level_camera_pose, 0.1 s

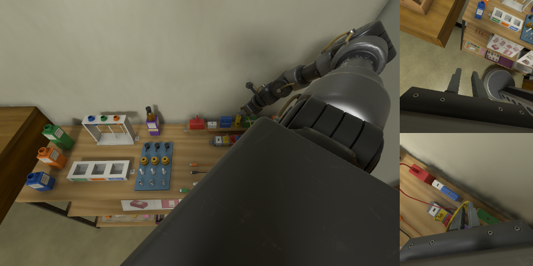R 215 665 635, -35 87 34, 69 -1 72, 9. L -657 456 -200, -9 87 49, 98 0 19, 25. Base. Head -48 53. Camera 814, 0 80 60, 100 0 0
R554666409465587534569499572009 L336614200491587549598500519025 B500500500 E500500

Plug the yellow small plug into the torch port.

R554668409464587534569500572000
